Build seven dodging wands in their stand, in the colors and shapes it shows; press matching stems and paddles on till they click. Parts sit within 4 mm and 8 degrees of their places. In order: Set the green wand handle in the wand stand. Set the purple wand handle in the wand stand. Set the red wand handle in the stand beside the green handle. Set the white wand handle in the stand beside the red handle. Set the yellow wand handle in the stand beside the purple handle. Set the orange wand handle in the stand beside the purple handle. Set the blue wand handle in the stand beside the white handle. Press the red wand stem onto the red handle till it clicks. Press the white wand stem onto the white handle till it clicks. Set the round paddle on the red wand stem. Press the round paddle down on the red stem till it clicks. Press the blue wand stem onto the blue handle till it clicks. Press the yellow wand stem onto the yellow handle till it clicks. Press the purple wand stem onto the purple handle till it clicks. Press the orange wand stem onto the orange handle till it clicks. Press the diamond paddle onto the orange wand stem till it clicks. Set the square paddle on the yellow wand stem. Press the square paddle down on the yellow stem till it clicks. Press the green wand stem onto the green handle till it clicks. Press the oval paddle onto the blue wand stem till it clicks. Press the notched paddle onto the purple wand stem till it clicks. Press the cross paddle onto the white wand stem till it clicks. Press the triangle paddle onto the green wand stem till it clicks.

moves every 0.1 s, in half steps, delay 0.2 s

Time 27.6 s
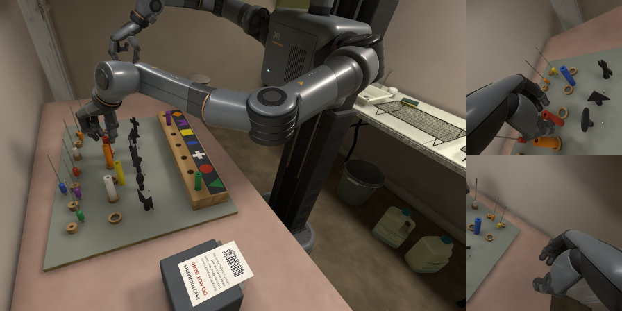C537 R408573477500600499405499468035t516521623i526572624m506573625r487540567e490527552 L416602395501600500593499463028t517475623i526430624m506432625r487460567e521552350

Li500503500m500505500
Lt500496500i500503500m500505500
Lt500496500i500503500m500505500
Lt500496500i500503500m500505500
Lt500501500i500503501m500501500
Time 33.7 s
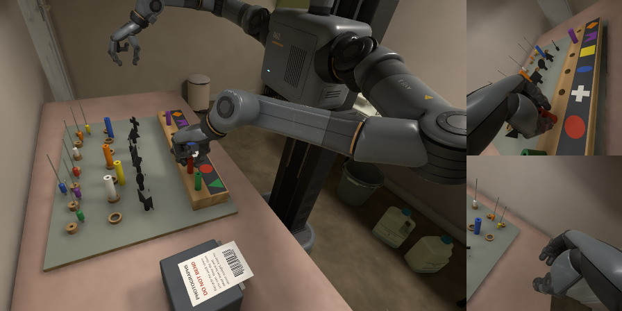C537 R408573477500600499405499468035t516521623i526572624m506573625r487540567e490527552 L479602374495600500593504464014t517470623i525440624m506440624r486457556e582543321

L500484500t500503501i500496500m500496500r500501506
L500458500t500505500i501494500m500494500r500500504
L482442492r500500503
L452440479
L426454470501500498500
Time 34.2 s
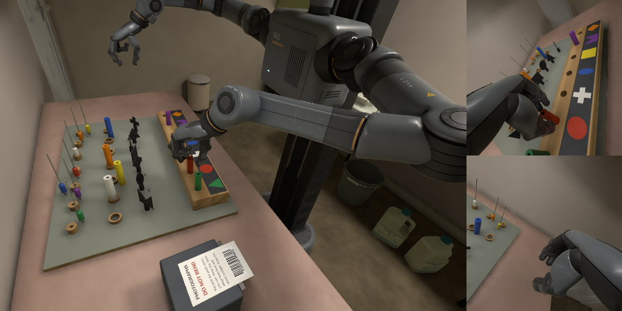C537 R408573477500600499405499468035t516521623i526572624m506573625r487540567e490527552 L479598374495600500593505464032t517478624i526429625m506429625r487460565e582541320

L412474462e431508503
L408488460499500497500
L408496460499500497500
L408504460
L409510459501500498500
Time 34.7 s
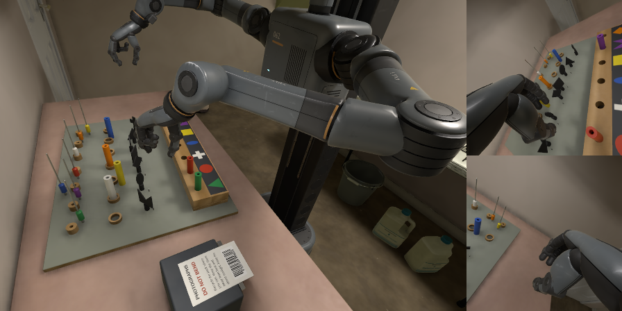C537 R408573477500600499405499468035t516521623i526572624m506573625r487540567e490527552 L460588366497600500593503464038t517481623i526426625m506426625r487460567e567541321

L416518462
L427526467498500499500
L449532476498500499500
L475534487
L492528494
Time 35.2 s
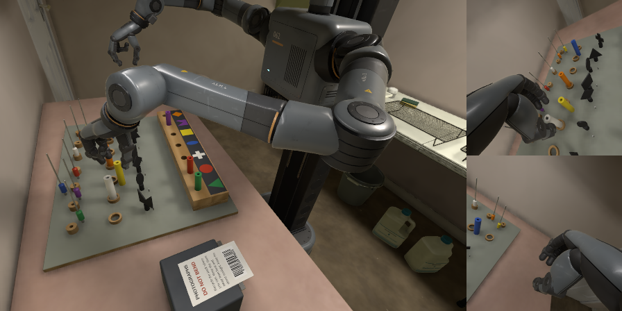C537 R408573477500600499405499468035t516521623i526572624m506573625r487540567e490527552 L437591356500600500593500463039t517481623i526426625m506426625r487460567e547546327

L499514497
hold
hold
L502502501t500499500m500501500
L502512501t500495500i500505500m500505500
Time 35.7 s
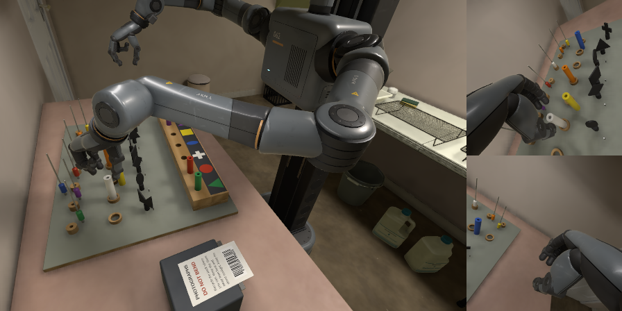C537 R408572477500600499405499468035t516521623i526572624m506573625r487540567e490527552 L433597354500600500593500463039t517481623i526426625m506426625r487460567e544548329

L501524498m500505500
L501528498501498498500t500496500i500505500m500505500
L500526500t500497500i500505500m500505500e502504501
L500522500t500497500i500505500m500505500
L501514498t500497500i500505500m500506500
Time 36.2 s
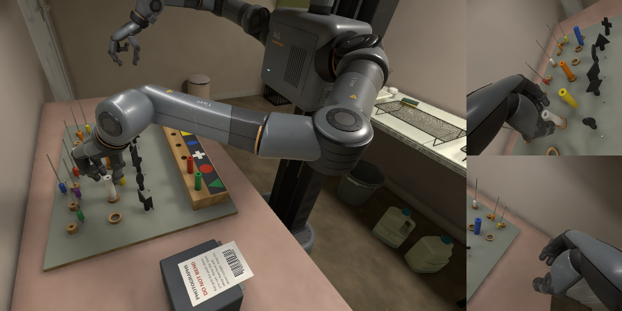C537 R408573477500600499405499468035t516521623i526572624m506573625r487540567e490527552 L433601354500600500593500464028t517476623i526431625m506432625r487460567e544550330

L502508501t500496500i500505500m500506500
Li500505500m500506500
L500500500t500496500i500505500m500506500
Lt500496500i500505500m500506500
Lt500498500i500505500m500503500
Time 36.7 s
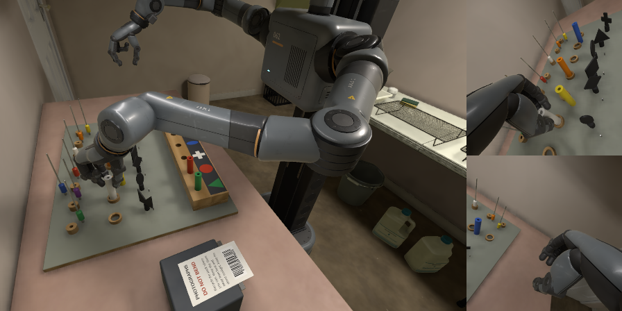C537 R408572477500600499405499468035t516521623i526572624m506573625r487540567e490527552 L434604354500600500593500464015t517471623i525439625m506441625r487460567e544551330

Lt500501500i499505500m500500499
Lt501492498i500504499m500505498
Lt502476492i499509496m500512494r500499498
Lt504469488i499512494m500515493r500500497
Li499513494r500500497
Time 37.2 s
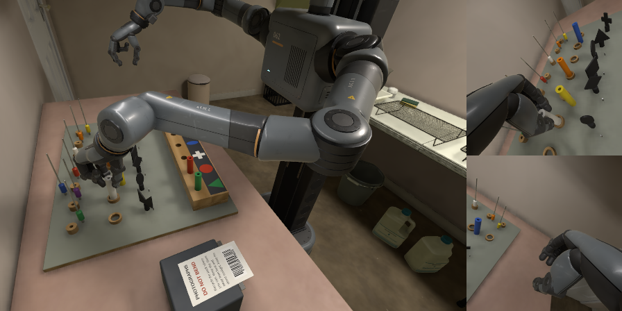C537 R408573477500600499405499468035t516521623i526572624m506573625r487540567e490527552 L433604354500600500593500464010t517470624i524444625m506444625r487460567e544551330

L500496500m500515492r500500497
L502472501t503472489i499514494m500516492r500500497
L502446501r500500497
L505422504
L512412512r500500497
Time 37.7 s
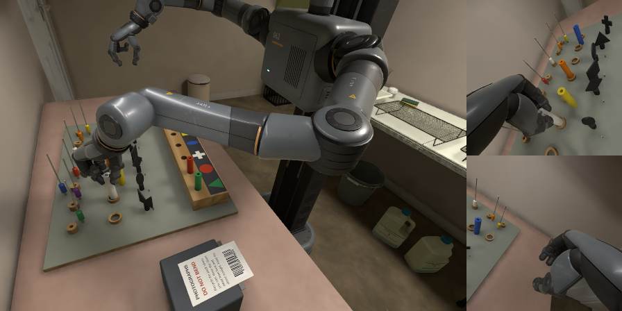C537 R408573477500600499405499468035t516521623i526572624m506573625r487540567e490527552 L433600354500600500593500464007t517468623i524444624m506444625r487460561e544550330

L535430530501500503500t503471488m500517491
L558454551t503472489m500516492r500499498e547478477
L573478562t503471488m500517491e551484478
L576488567502502501500t504467485i499516493m500519490r500499499e549490482
L577498568t505464482i499518491m500520488r500499499e546492485
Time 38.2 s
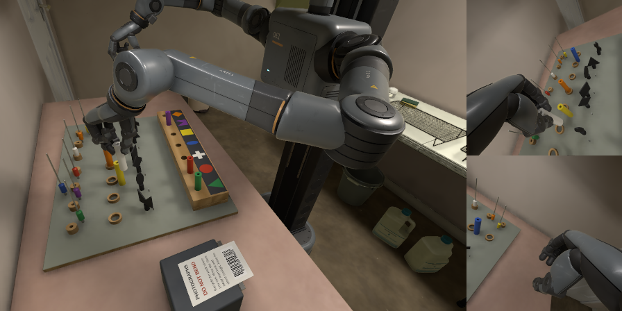C537 R408573477500600499405499468035t516521623i526572624m506573625r487540567e490527552 L443583362498600500593502464007t517467623i524444624m506444625r487459558e550543326

L576504567502500501500t505462481i498519491m500521487r500499499
L574510567t505463481r500499499
L574516567502500501500
L564524558
L552532546502502501500
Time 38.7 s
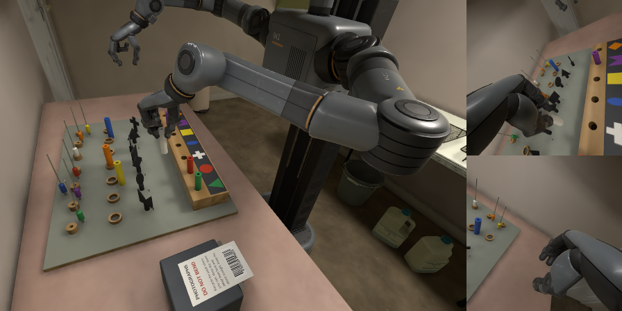C537 R408573477500600499405499468035t516521623i526572624m506573625r487540567e490527552 L463584380497600501593503464006t517467623i524444624m506444625r486458556e562541322

L531536529
L514536513t504466484i499518492m500520488
L503522503500500500500t503472489i499514494m500517491r500499500
Lt503474489
Lm500516491
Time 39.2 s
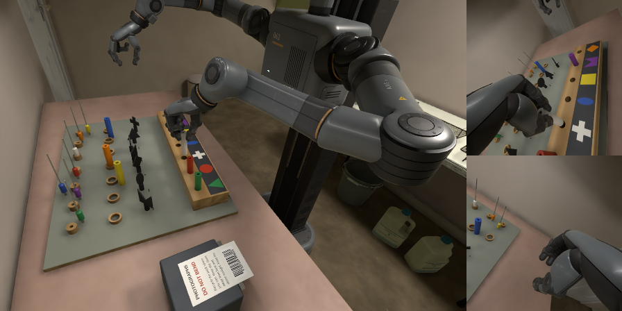C537 R408573477500600499405499468035t516521623i526572624m506573625r487540567e490527552 L473592389496600502593504463006t517467623i524444624m506444625r486457556e568546321

Li499513494
L500500500
L498504499496500500500
L497510501493500501500
L497510501494500499500
L499510502
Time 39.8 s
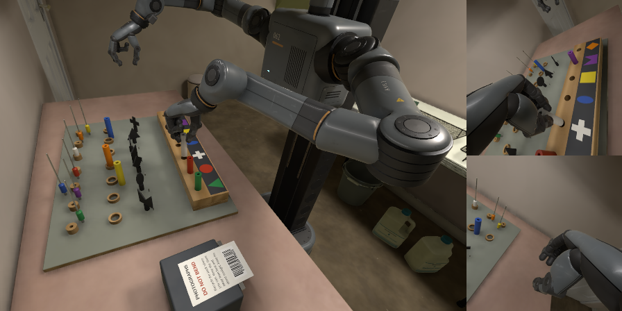C537 R408573477500600499405499468035t516521623i526572624m506573625r487540567e490527552 L473593389496600500593504463007t517467623i524444624m506444625r486457556e567547322

L502512501
L502512501
L500512500
L500510500
L500510500
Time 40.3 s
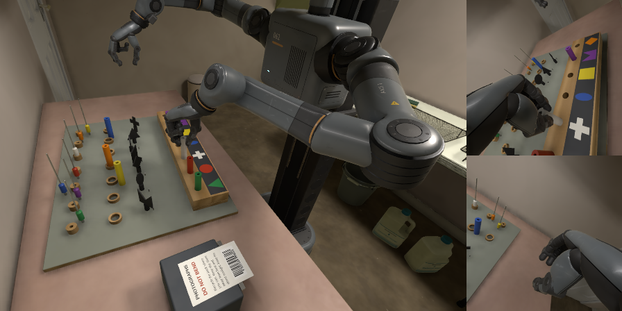C537 R408573477500600499405499468035t516521623i526572624m506573625r487540567e490527552 L472596389496600498593503463007t517467623i524444624m506444625r486457556e566549322

L500510500
L500512500
L500512500
L500512500
L500512500
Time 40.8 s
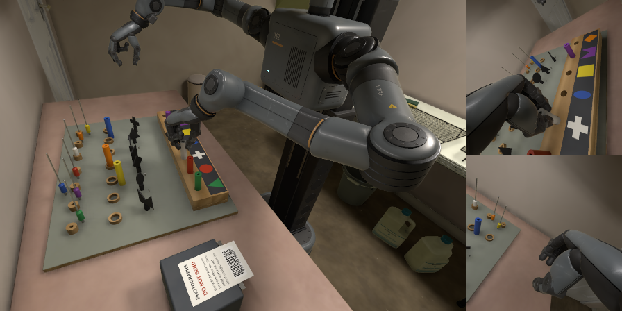C537 R408573477500600499405499468035t516521623i526572624m506573625r487540567e490527552 L472599389496600498593503463007t517467623i524444624m506444625r486457556e566551323

L500508500
hold
hold
Lt501481493i499509496m500512494
Lt500494498i500503499m500504498
Lt500501500i500499500m500499500
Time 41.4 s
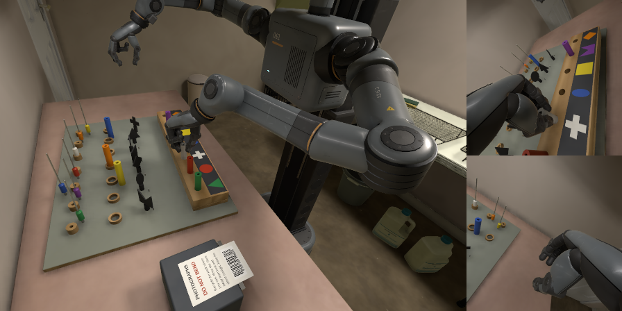C537 R408573477500600499405499468035t516521623i526572624m506573625r487540567e490527552 L472601389496600498593503463007t517467623i524444624m506444625r486457556e566552323

Lt500501500i500499500m500499500
Lt500501500i500498500m500498500
Lt500501500i500498500m500498500
Lt500505500i501493500m500492499r500501502
Lt500509500i501490500m500488499r500501505
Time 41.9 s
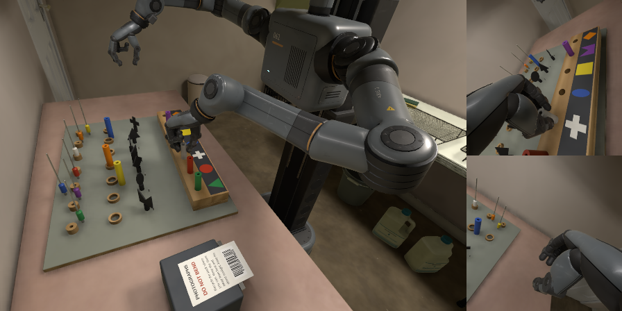C537 R408573477500600499405499468035t516521623i526572624m506573625r487540567e490527552 L472601389496600498593503463012t517470623i525442624m506441626r486457556e566552323

Lt500506500m500491499r500501505
L500484500t500502500m500497500r500501505
L500454500t500505500i501493500m500495500r500501505
L483438488500496500500t500504500m500495500r500501504
L451442472501490498500r500501503e470470500
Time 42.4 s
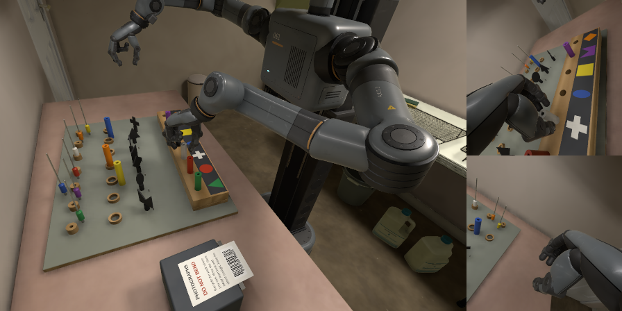C537 R408573477500600499405499468035t516521623i526572624m506573625r487540567e490527552 L472599389496600498593503463030t517477623i526431624m506431625r487458563e566551323

L422458458503484499500e454478506
L407476449503484499500
L404494445501484498500
L403504447501484498500
L412514451503484499500
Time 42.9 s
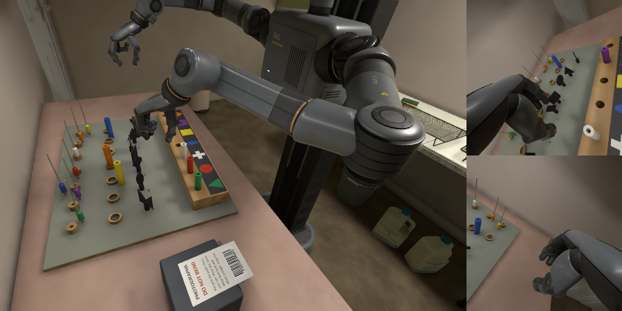C537 R408573477500600499405499468035t516521623i526572624m506573625r487540567e490527552 L455588379498600499596502474039t517481623i526426624m506426625r487460566e557545323

L421526455502484501500
L443536467500486500500
L467540481500490500500
L486532492
L499518497499498502500
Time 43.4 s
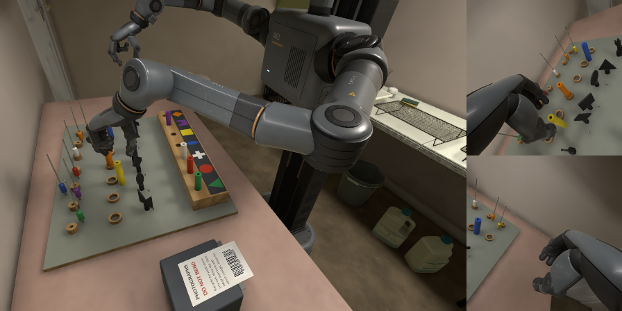C537 R408573477500600499405499468035t516521623i526572624m506573625r487540567e490527552 L435593368500600501599500487039t517481623i526426624m506426625r487460566e543549330

hold
L502500501
hold
L500506500t500495500i500504500m500505500
L500520500
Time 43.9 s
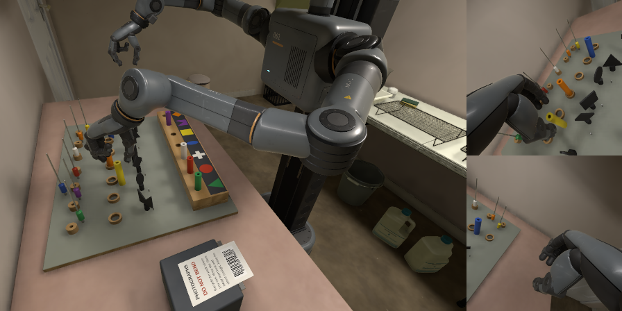C537 R408572477500600499405499468035t516521623i526572624m506573625r487540567e490527552 L434597368500600500599500489039t517481623i526426624m506426625r487460566e543551331

L500528500i500504500m500505500
L500528500t500497500i500504500m500505500
L500522500t500497500i500504500m500505500
L500516500t500497500i500504500m500505500
L500510500t500497500i500504500m500505500
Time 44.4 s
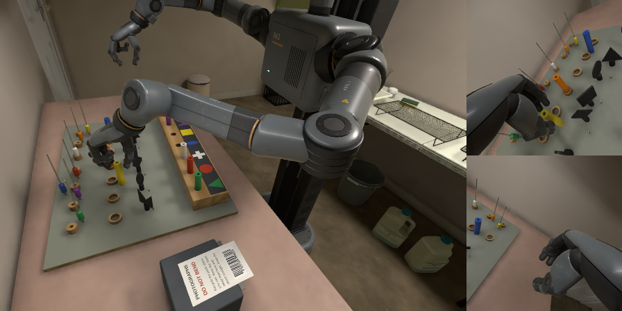C537 R408573477500600499405499468035t516521623i526572624m506573625r487540567e490527552 L434602368500600500599500489027t517476623i525431624m506433625r487460566e543553331

Lt500497500i500504500m500505500
Lt500496500i500504500m500505500
Lt500496500i500504500m500505500
Lt500496500i500504500m500505500
Lt500499500i500504500m500503500
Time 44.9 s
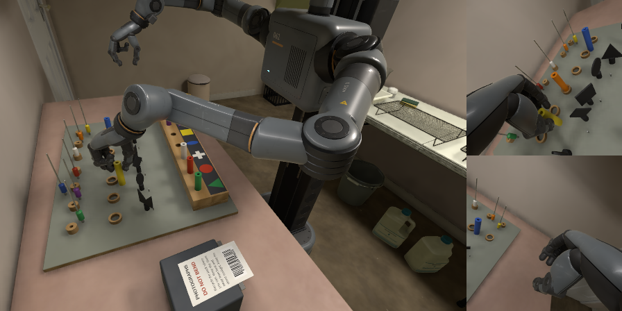C537 R408573477500600499405499468035t516521623i526572624m506573625r487540567e490527552 L434604368500600500599501489015t517471623i525438624m506441625r487460566e543555332

Lt500501500i500504500m500500499
Li500504500
Li500505500
Lt501490498i500503499m500505499
Lt502477493i499508496m500510496r500500497
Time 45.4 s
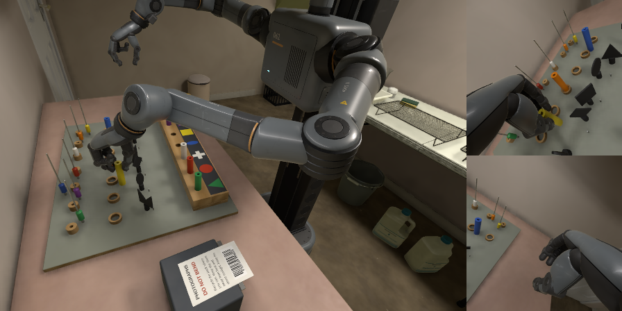C537 R408573477500600499405499468035t516521623i526572624m506573625r487540567e490527552 L434604368500600500599501489013t517471624i524443625m506442624r487460566e543555332

L500486500
L500458500t502476491i499510495m500512494r500500497e496474494
L502428505t503473489i499512495m500514493r500500497
L505410513t503474489r500500497
L518418534m500514492r500500497
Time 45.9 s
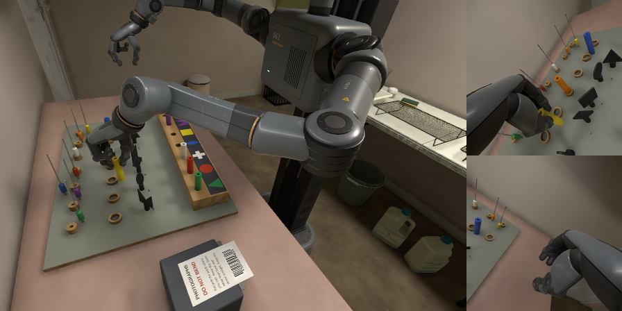C537 R408573477500600499405499468035t516521623i526572624m506573625r487540567e490527552 L434598368500600500599501489007t517467623i524444624m506443624r487460563e543552331

L532446566r500500497
L543472588499500502500
L547486594t503471488i499514494m500517491r500499498
L548494597t504468485i499516493m500518490r500499498e488504508
L548500597t504465482i499518491m500520488e482506512
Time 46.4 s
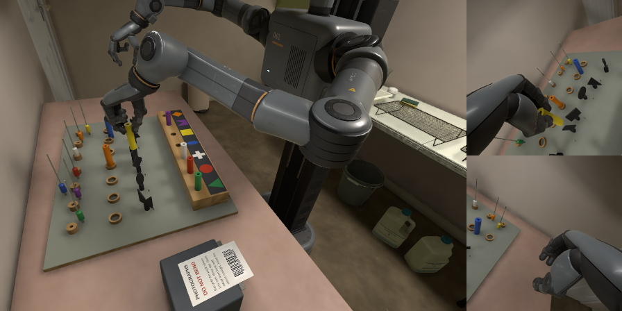C537 R408573477500600499405499468035t516521623i526572624m506573625r487540567e490527552 L441583383498600500599502489007t517467623i524444624m506443624r487459559e542547330

L546506596502502501500i499518492r500499499e478514517
L546512596501502503500e473520523
L543518588
L538526578
L528534556
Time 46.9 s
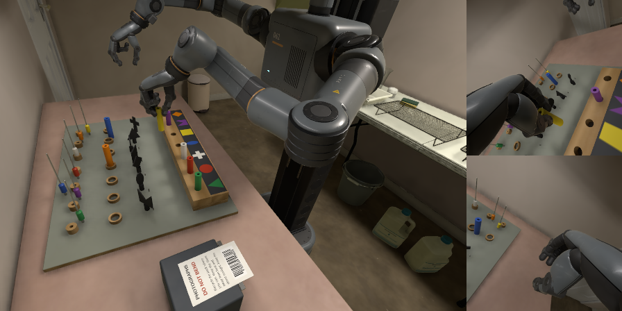C537 R408573477500600499405499468035t516521623i526572624m506573625r487540567e490527552 L454584409497600500599503488006t517466623i524444624m506443624r487458557e537550334

L518538529t504468485i499516493m500520489r500499500
L507532509t503472488i499514494m500518490
Lt503476490i499512495m500516491
hold
hold
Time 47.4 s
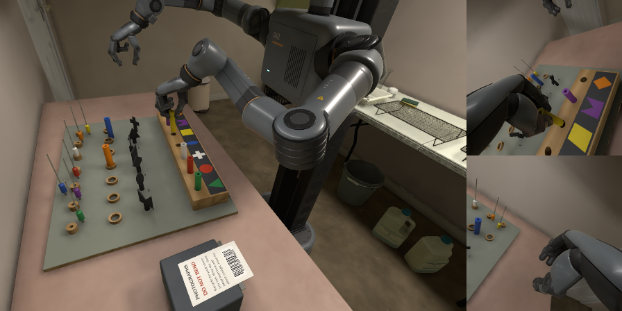C537 R408573477500600499405499468035t516521623i526572624m506573625r487540567e490527552 L459592420497600500599503488006t517466623i524444624m506443625r486457557e533556339

hold
L502502501497500501500
L501506503494500504500
L500510504494500504500
L499512502
L500512500
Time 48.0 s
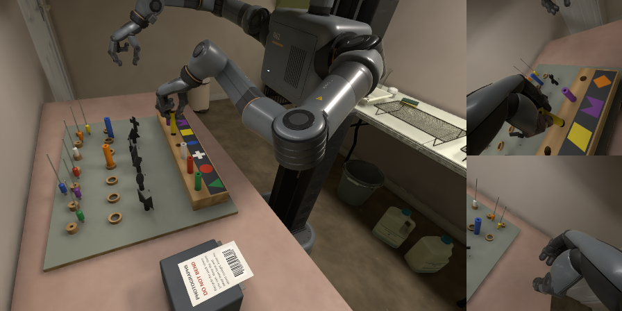C537 R408573477500600499405499468035t516521623i526572624m506573625r487540567e490527552 L459593420496600498599504488007t517467623i524444624m506443624r486457557e533557339

L502510501
L502510501
L500512500
L500512500
L500512500
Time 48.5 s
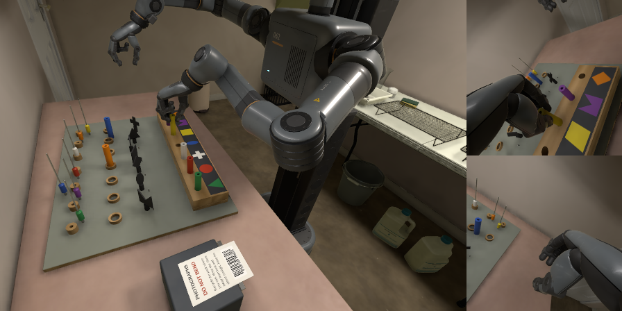C537 R408573477500600499405499468035t516521623i526572624m506573625r487540567e490527552 L459596420495600497599505488007t517467623i524444624m506443624r486457557e533558340

L500510500
L500510500
L500512500
L500512500
L500510500e501498498
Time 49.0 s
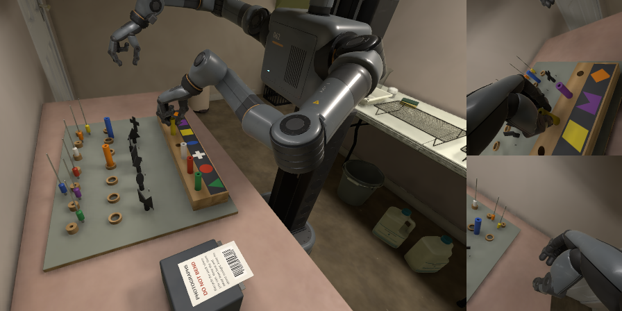C537 R408573477500600499405499468035t516521623i526572624m506573625r487540567e490527552 L459599420495600497599504488007t517467623i524444624m506443624r486457557e533560340

Lt502476491m500516491
hold
hold
Lt501483494i499507497m500511494
Lt500496499i500502499m500503499
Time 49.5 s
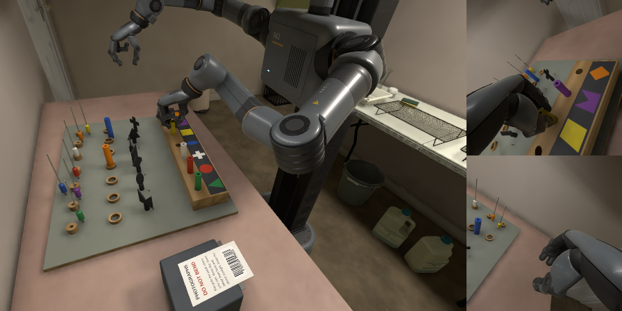C537 R408573477500600499405499468035t516521623i526572624m506573625r487540567e490527552 L459601420495600497599505488007t517467623i524445624m506443624r486457557e533560340

Lt500501500i500499500m500499500
Lt500501500i500498500m500499500
Lt500501500i500498500m500498500
Lt500502500i500498500m500498500
Lt500506500i501492500m500492500r500501502
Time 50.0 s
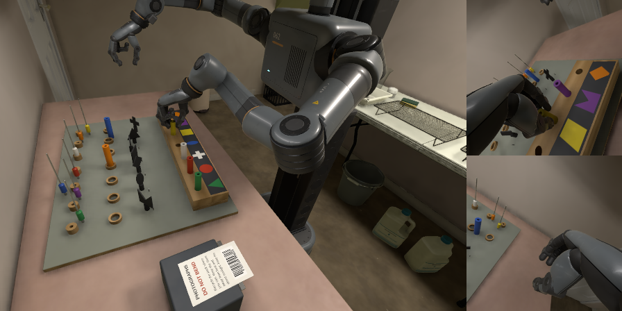C537 R408573477500600499405499468035t516521623i526572624m506573625r487540567e490527552 L459601420495600497599505488012t517470623i524442624m506441625r486457557e533560340

Lt500508500i501490500m500490499r500501505
Lt500504500m500492500r500501505
L500484500r500501505
L500458500t500505500i501493500m500494500r500501505
L487442486500502500500m500495500r500501504
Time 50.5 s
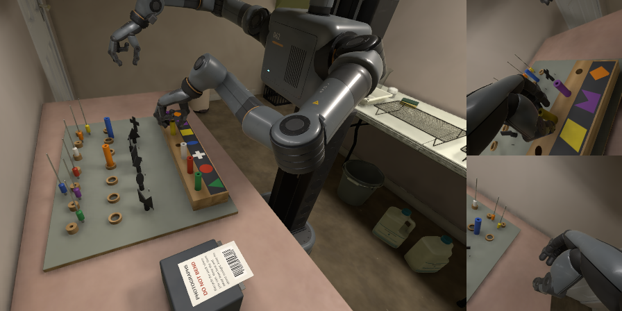C537 R408573477500600499405499468035t516521623i526572624m506573625r487540567e490527552 L459601420495600497599504488029t517476623i525432624m506431624r487458562e533560340

L461442464501508498500
L439456443501512498500
L427474432501512498500
L424488428502512496500e499470491
L422494429502512496500
